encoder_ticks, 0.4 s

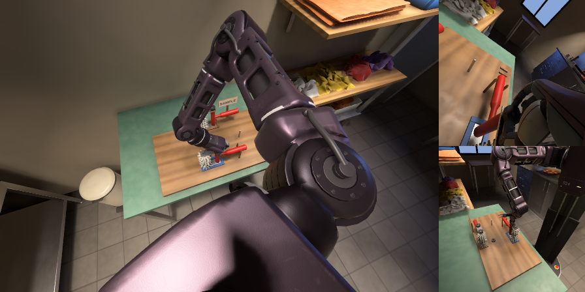R joints 95 30 -142 113 93 -75 -155, 329 -219 145, 0 0 -100, -62 -79 0, 11, tips 14 23 90, 16 56 91, 6 37 53, -8 35 47, -18 35 43. Torso joints 809. Base. Head -39 62. Camera 102 -43 711, 37 -30 -88, -64 -77 0
3129,2393,428,3329,3100,1190,286,11,14,23,90,16,56,91,6,37,53,-8,35,47,-18,35,43,809,0,0,2048,1599,2749

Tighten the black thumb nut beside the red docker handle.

3114,2438,464,3272,3200,1197,344,0,18,43,81,17,39,81,6,38,52,-9,36,47,-18,35,43,809,0,0,2048,1600,2749
